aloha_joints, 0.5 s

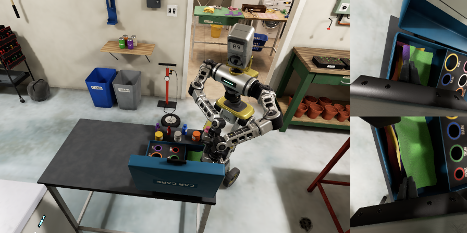R joints 88 -21 -103 53 -107 74 -144, 496 173 54, 38 1 -92, 64 -73 26, 2. L joints 101 38 -123 75 -90 50 83, 612 275 55, 39 1 -92, 64 -73 26, 2. Torso joints 379. Base. Camera 1213 630 1040, -54 -54 -65, -73 68 4
[1.769, 0.671, -2.145, 1.313, -1.565, 0.866, 1.447, 0.02, 1.533, -0.372, -1.791, 0.928, -1.868, 1.288, -2.514, 0.02, 0.379, 0.000, 0.000, 0.000]

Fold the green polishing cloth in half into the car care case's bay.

[1.766, 0.677, -2.144, 1.313, -1.560, 0.866, 1.438, 0.15, 1.532, -0.371, -1.792, 0.931, -1.870, 1.287, -2.510, 0.15, 0.379, 0.000, 0.000, 0.000]
